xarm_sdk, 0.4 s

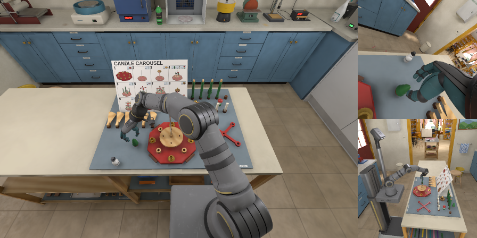R 406 389 86, -1 0 -100, -51 86 0, 32, tips 13 17 104, 20 62 105, 5 62 105. Base. Head 0 52. Camera 15 160 721, 62 0 -78, 0 -100 0
arm.set_servo_cartesian([405.5, 389.5, 85.7, 179.9, -0.3, -149.6])
arm.set_gripper_position(339)
arm.move_thumb(12.9, 17.1, 103.9)
arm.move_index(19.7, 61.6, 105.0)
arm.move_middle(5.1, 62.2, 105.3)
base.move(0.0, 0.0, 0.0)
head.move(0.1, 51.6)

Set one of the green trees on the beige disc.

arm.set_servo_cartesian([405.4, 389.4, 51.7, 179.9, -0.3, -149.6])
arm.set_gripper_position(223)
arm.move_thumb(13.0, 22.3, 103.9)
arm.move_index(19.7, 55.3, 105.0)
arm.move_middle(5.1, 54.0, 105.3)
base.move(0.1, -0.3, 0.0)
head.move(0.0, 51.6)
